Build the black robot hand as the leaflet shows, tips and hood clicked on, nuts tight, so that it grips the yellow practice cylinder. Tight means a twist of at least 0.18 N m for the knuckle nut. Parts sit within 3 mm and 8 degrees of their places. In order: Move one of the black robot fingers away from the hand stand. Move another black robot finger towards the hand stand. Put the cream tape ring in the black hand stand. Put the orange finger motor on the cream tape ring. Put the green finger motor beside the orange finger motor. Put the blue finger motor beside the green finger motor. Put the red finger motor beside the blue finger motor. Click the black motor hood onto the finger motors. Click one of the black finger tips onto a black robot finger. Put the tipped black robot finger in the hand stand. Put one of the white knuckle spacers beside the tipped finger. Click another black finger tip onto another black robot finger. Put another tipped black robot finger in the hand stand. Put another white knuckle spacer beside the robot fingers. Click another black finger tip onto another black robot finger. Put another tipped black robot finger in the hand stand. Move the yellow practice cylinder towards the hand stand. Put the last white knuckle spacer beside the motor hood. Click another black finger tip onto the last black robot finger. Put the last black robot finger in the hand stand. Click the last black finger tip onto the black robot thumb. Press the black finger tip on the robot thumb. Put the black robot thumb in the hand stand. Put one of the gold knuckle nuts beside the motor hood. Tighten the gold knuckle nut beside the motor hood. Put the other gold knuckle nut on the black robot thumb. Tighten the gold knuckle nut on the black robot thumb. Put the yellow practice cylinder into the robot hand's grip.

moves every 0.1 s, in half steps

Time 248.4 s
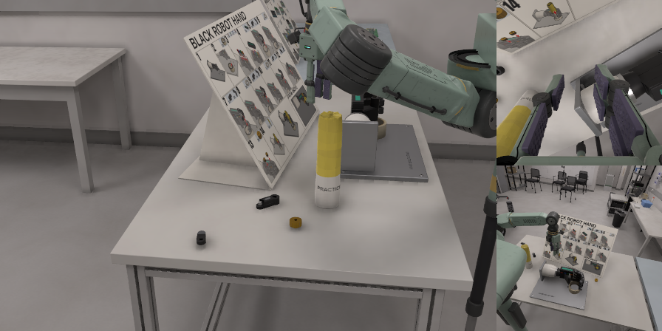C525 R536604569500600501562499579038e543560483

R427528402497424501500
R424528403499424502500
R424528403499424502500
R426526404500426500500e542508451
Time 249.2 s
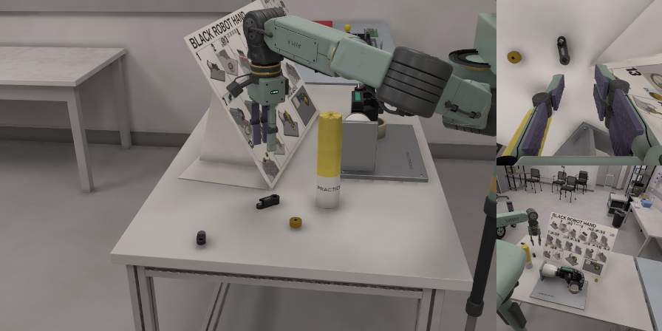C525 R506615529500600501460500592038e562563459

R424526403499424502500
R424526403499424502500
R426526404499424502500
R424528403497424501500
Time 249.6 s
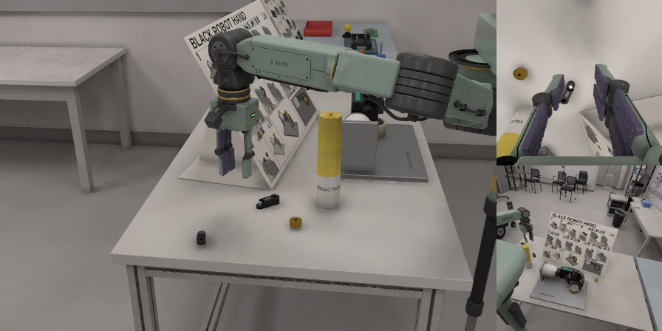C525 R490621508500600501416500555038e564564456

R427526407499428502500
R434522418499436502500
R445520431499444502500
R458514453499460502500
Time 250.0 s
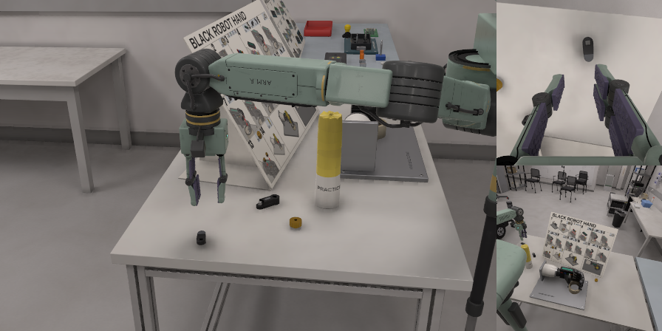C525 R475627487500600500400500504038e561567458

R474508473499476502500
R488504489
R497500498499498502500
hold
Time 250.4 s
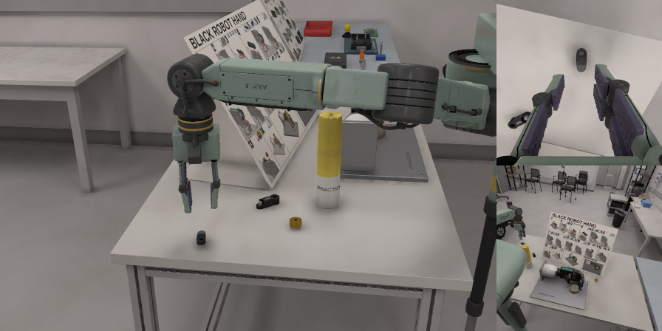C525 R473627485500600500400500497038e559568459

hold
R499500502
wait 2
R499502502
hold
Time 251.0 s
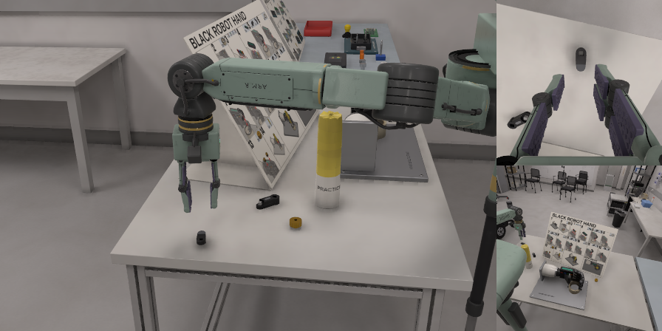C525 R473628485500600500400500497038e559568459

hold
hold
R500508500
R497520501
R496538502500502500500
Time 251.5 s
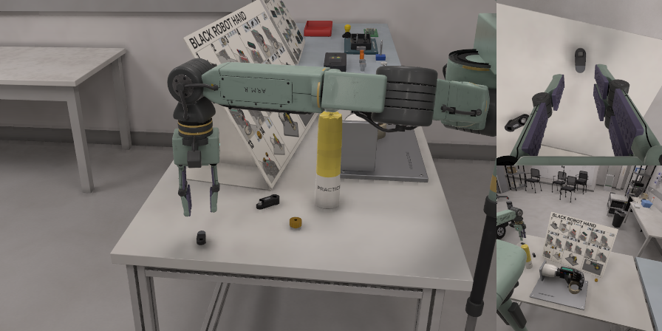C525 R472630485500600500400500497038e559569459

R496550502
R499556502
R499552502
R500538500
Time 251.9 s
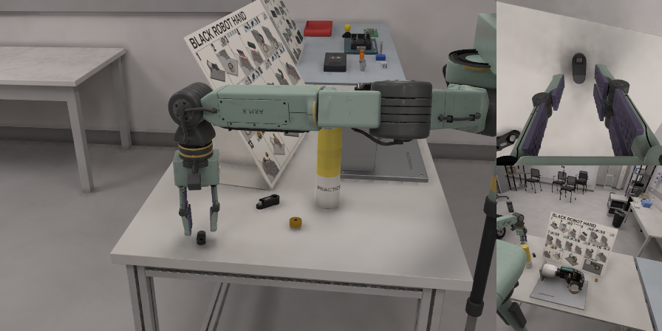C525 R472642486500600500400500498038e558574458

R500522500
R500510500500500500500
hold
hold
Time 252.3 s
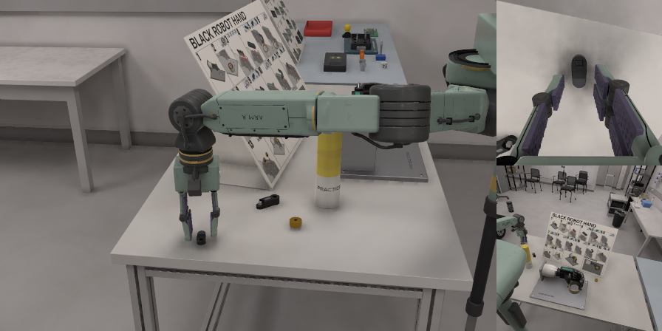C525 R472644486500600500400500498038e557575457

R500500500500500500462
hold
hold
hold
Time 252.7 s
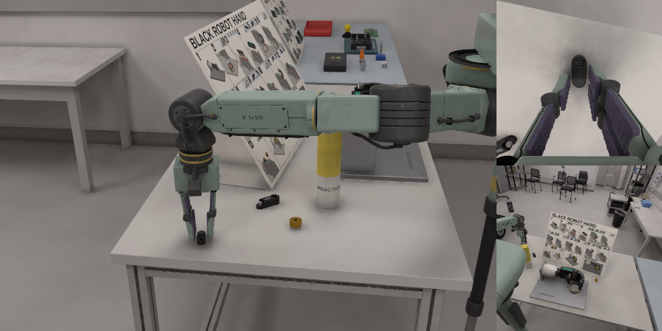C525 R472644486500600500400500498019e557575457

hold
hold
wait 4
R501500498
hold
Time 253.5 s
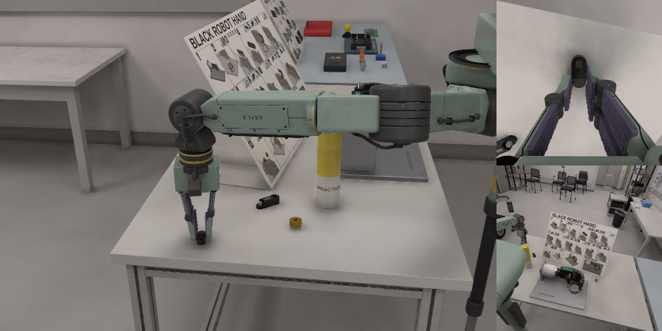C525 R472644486500600500400500498017e557575457

hold
hold
R500490500
R500478500
R502464501500506500500
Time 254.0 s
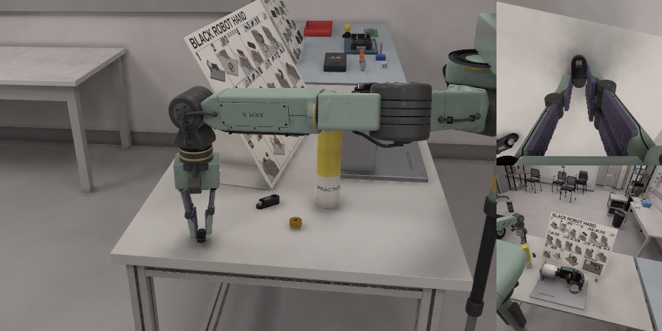C525 R472643486500600500400500498017e558574457

R505456503500514500500e504488500
R509456508500530500500
R515466513501548498500
R520480518500568500500
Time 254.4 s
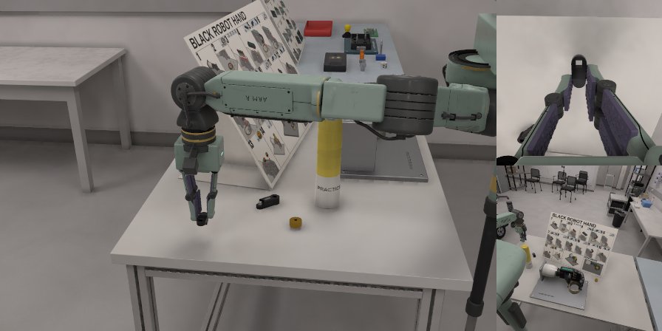C525 R474633487500600500402500521017e559572457

R525492521500582500500
R528498523500590500500
R528500523500590500500
R528502523498590499500
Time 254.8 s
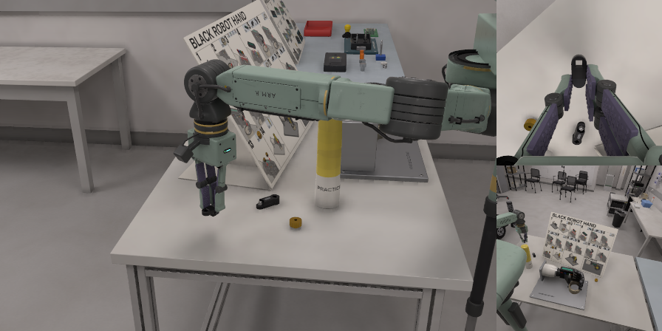C525 R480632492499600500434499575017e562573454

R527502525499592497500
R527500525501592498500
R528500523500592500500
R528504523500592500500
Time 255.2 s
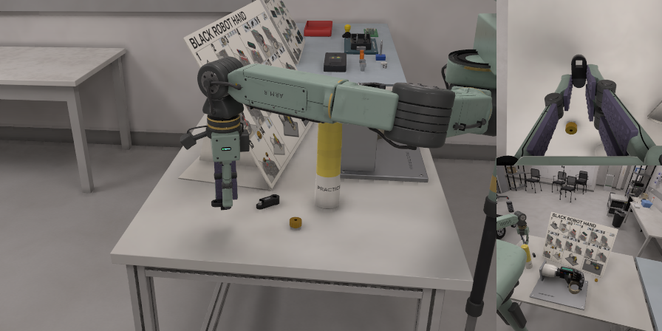C525 R486632497500600500497500600017e564575452

R527506525501592498500
R525508524501592498500
R528508523500594500500
R528508523500592500500
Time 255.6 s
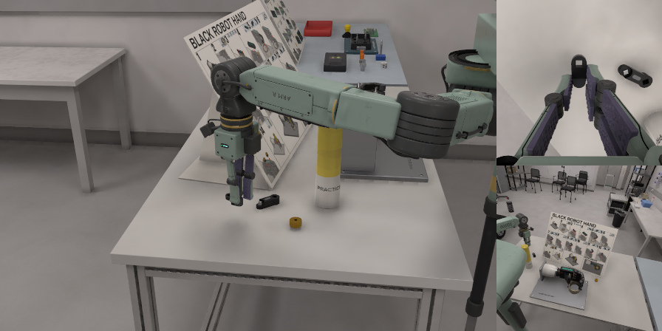C525 R492634503500600500562500578017e565578450

R526508522500590500500
R525510524501590498500
R525508524501590498500
R523506520500580500500e500522496
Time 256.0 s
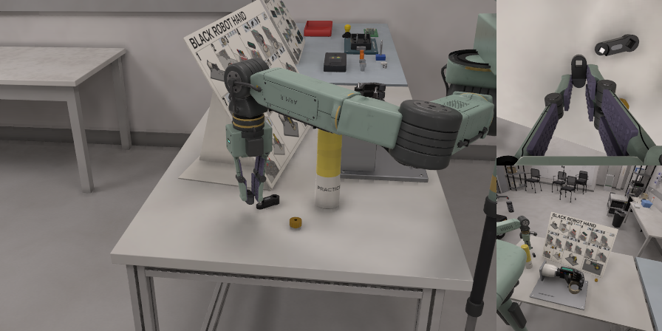C525 R497635508500600500598500522017e566582449

R522506517500570500500
R515506513500550500500
R509504508498532499500
R504502505501514498500
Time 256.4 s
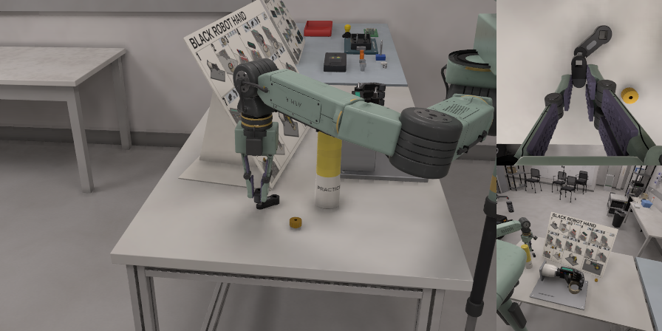C525 R501636511500600500598500483017e566585449

hold
R500500500500500500500
hold
hold
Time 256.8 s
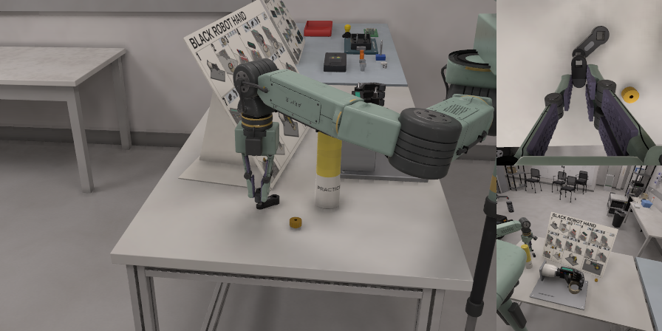C525 R501637511500600500598500481017e566585449

R498504499
R500510500
R499518502
R499524502499502502500
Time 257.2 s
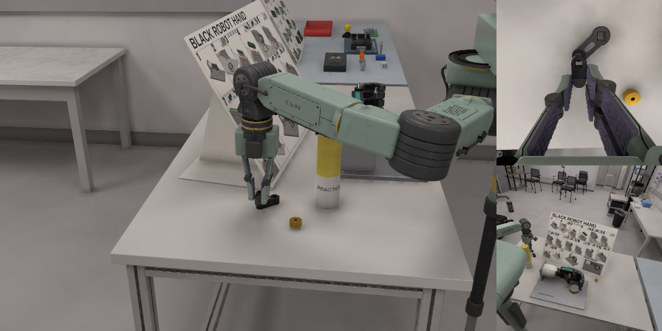C525 R501639511500600500598500481017e566586449

R499524502
R500522500
R500522500
R500520500
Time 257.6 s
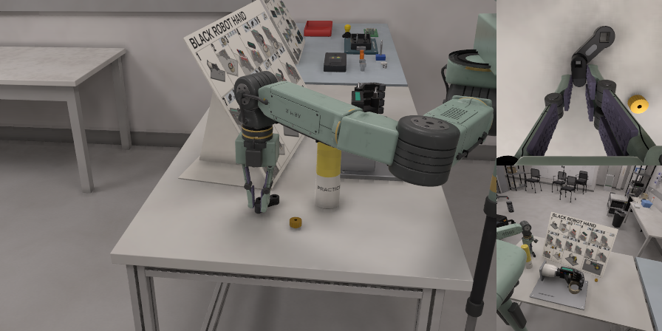C525 R501643511499600500598500480017e566588448

R500518500
R500520500
hold
hold
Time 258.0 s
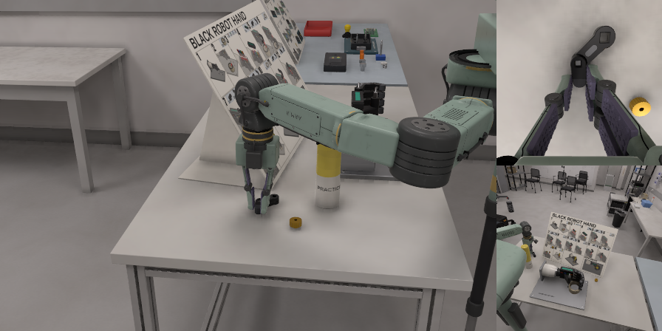C525 R501644511499600500598501480017e566589448

hold
hold
R499506497
R499496497
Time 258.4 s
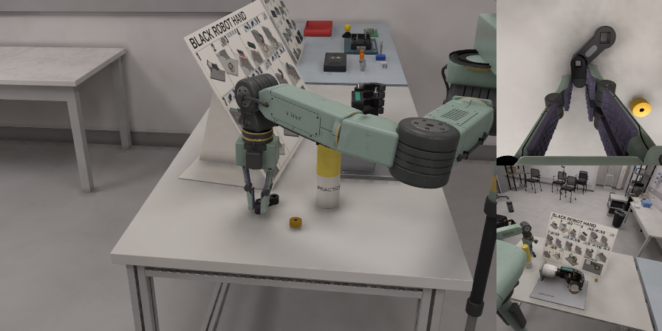C525 R501644511499600500598501480017e566589448

R501488498
R502482501
R500486500
hold
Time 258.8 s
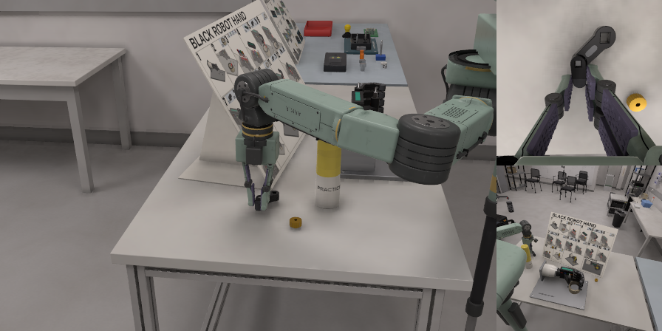C525 R501642511499600500598501480017e566587448

hold
hold
R500504500
R500510500
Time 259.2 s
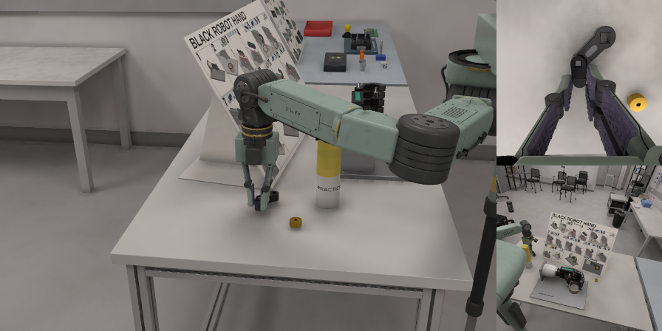C525 R501642511499600500598500480017e566587449

R501512503
R501510503500500500514
R502506501500500500511
hold
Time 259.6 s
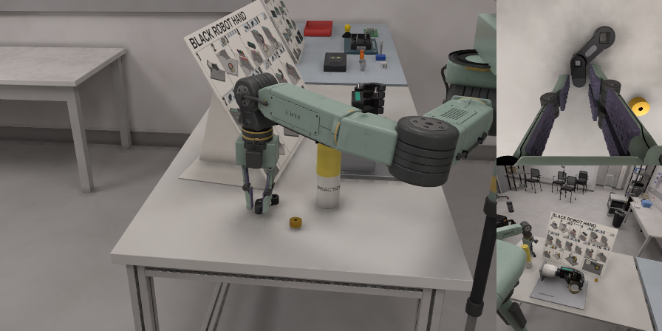C525 R501644511499600500598500480027e566588448

R500502500
hold
hold
hold
R500492500
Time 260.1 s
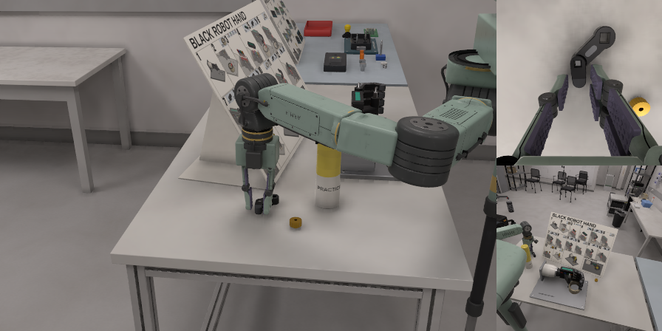C525 R501644511499600500598500480028e566588448

R500484500
R500482500
R500484500
R507490504
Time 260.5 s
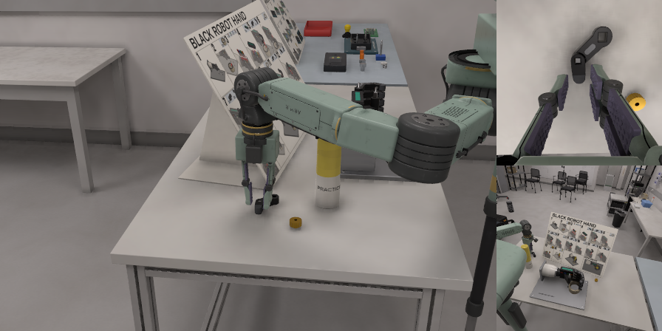C525 R501641511499600500598501480028e566586449

R515498511
R522504517
R526506519
R520512514
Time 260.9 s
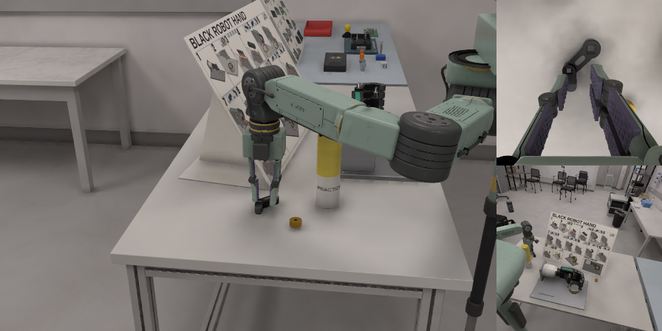C525 R505641515499600500598501480028e566586448

R510516506
R503516502
R500514500
hold
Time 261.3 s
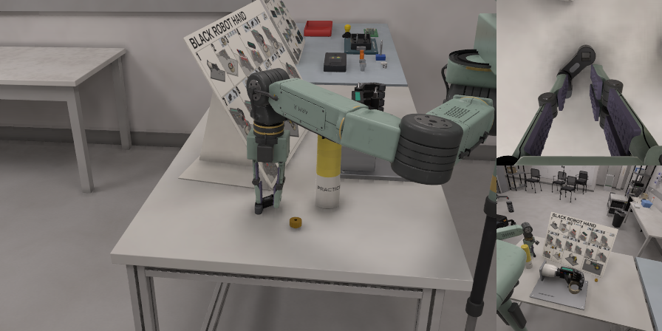C525 R506643516499600500598501480028e566587448

hold
R500504500
R500494500
R500476500499502497500
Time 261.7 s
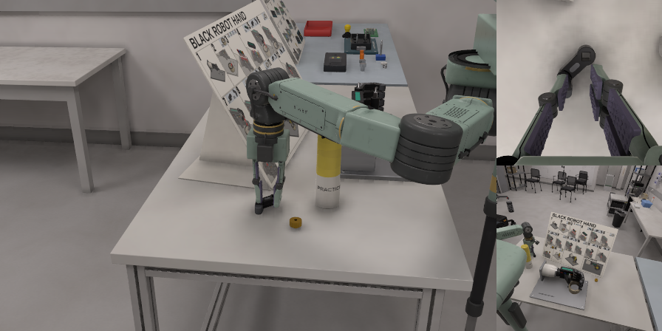C525 R506642516499600500598501480028e567587448

R501460503500508500512
R501458505500524500500
R501468510501540498500
R501486514499556497500
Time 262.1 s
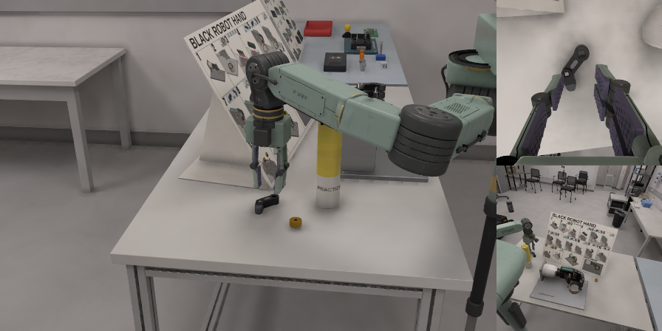C525 R507634517500600500591500459040e566584449

R502500517498570499500
R503508518500570500500
R503508515500560500500
R503506511500544500500
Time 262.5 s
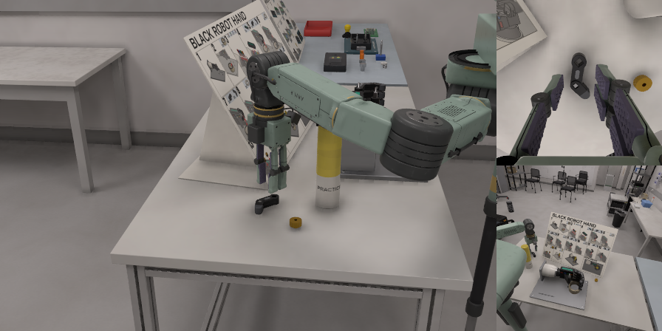C525 R507635520500600500565500424040e563586450

R500504507500528500500
R501502503
hold
R500500500501500498500
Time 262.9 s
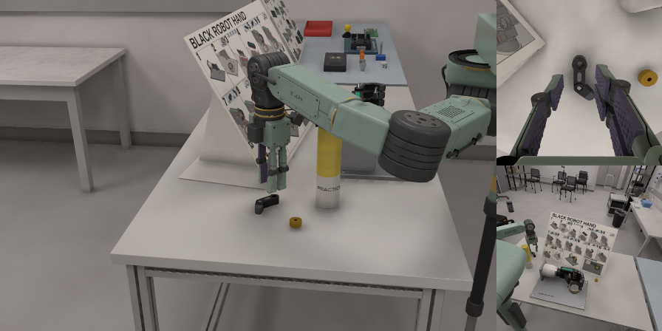C525 R507636521500600500555500416040e562587451

hold
R500500500500500500500
R500502500
R500512500
